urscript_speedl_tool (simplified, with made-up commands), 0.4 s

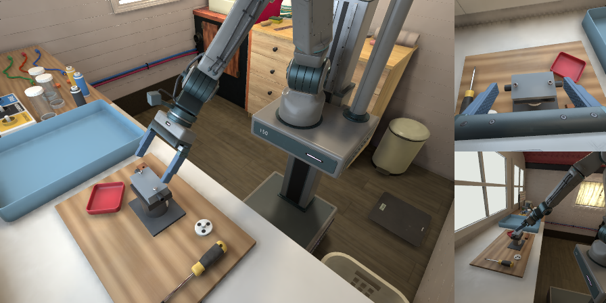R -181 437 436, -53 70 -49, -68 0 74, 110. Camera 616, 0 67 74, 100 0 0

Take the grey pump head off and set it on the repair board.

speedl(in_tool([0.007, 0.009, 0.005, 0.00, -0.01, 0.00]), a=5)
rq_move(0)
